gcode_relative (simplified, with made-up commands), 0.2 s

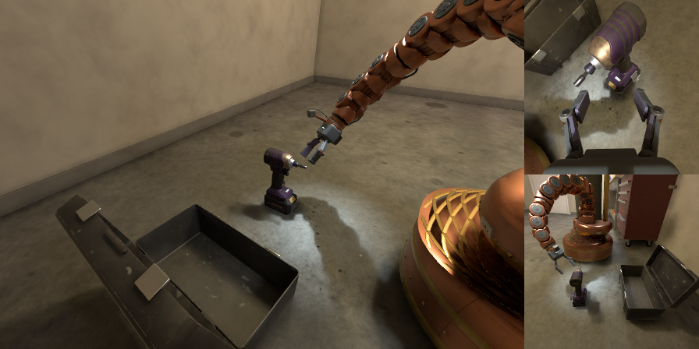R 645 -66 209, 34 58 -74, 69 -69 -22, 73. Camera 340 621 627, 49 -67 -55, -81 -59 -1

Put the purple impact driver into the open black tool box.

G91 G1 X13.6 Y2.7 Z-11.7 A1.3 B-5.8 C5.6 S72.6
